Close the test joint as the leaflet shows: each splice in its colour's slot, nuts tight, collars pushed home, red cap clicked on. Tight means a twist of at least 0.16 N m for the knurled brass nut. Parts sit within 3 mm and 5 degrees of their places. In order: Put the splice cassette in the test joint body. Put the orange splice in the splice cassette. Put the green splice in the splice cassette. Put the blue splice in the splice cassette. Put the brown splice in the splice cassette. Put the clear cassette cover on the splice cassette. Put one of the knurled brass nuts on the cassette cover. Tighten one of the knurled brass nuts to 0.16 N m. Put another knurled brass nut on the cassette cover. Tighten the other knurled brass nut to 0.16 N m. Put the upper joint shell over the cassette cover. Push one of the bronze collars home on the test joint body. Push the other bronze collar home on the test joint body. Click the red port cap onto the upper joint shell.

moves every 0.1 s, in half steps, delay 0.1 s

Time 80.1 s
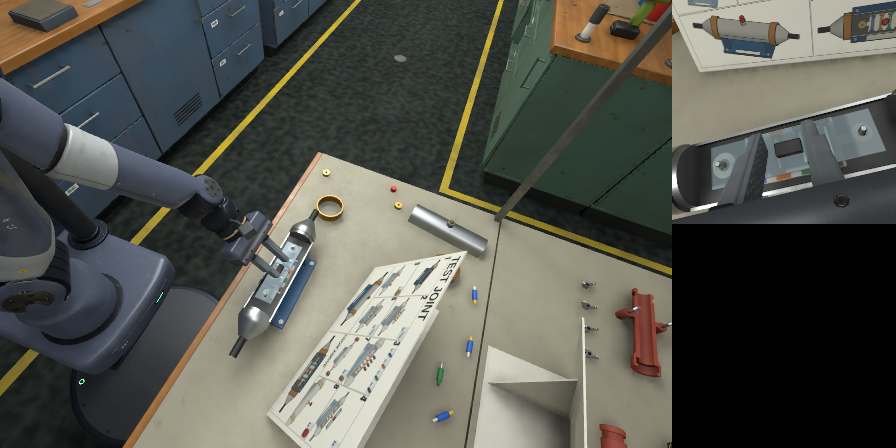C556 R476665332565572475465499406033e392554324

R479482517498466498500
R477486519496464500500
R475488519496464500500
R473490519496464500500
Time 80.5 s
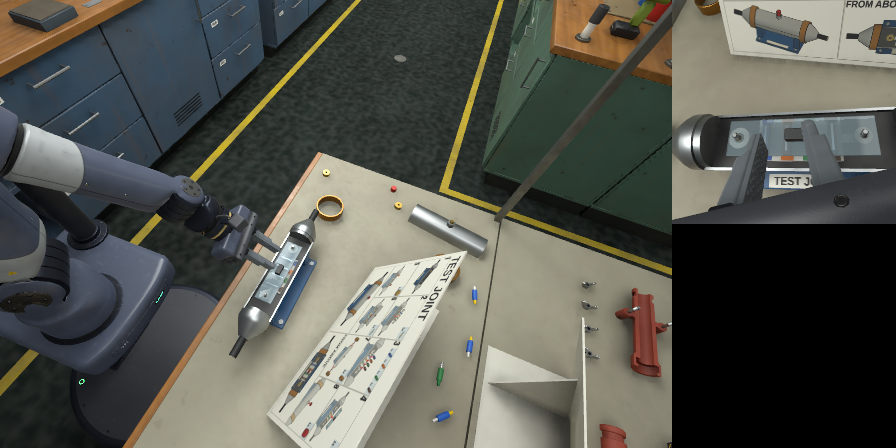C556 R472662336570571491490497400033e384552320

R471492519496462502500
R471494519496462502500
R471496519496464502500
R471498519494464502500
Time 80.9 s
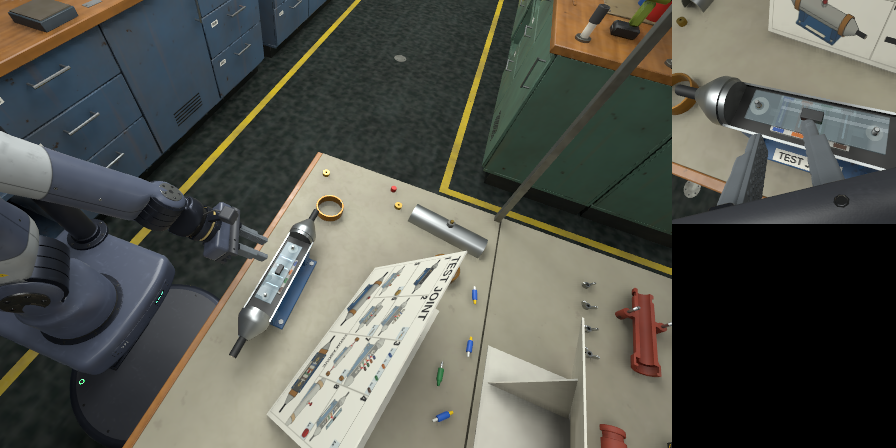C556 R466660340569572509519494402033e377551316

R469498519494464502500
R469500517494464502500
R471502517494464504500
R471502519492464504500
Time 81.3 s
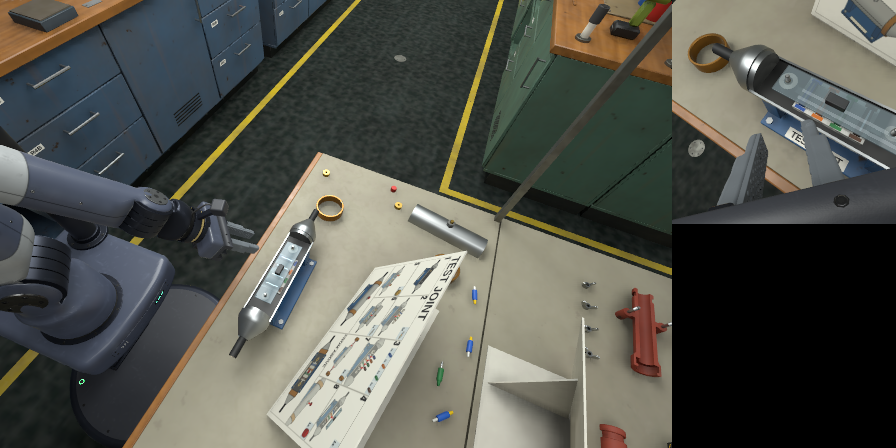C556 R459660344564574524544490411033e372550314

R469504517492464504500
R468506515492466506500
R468508515492466506500
R470510515490466506500
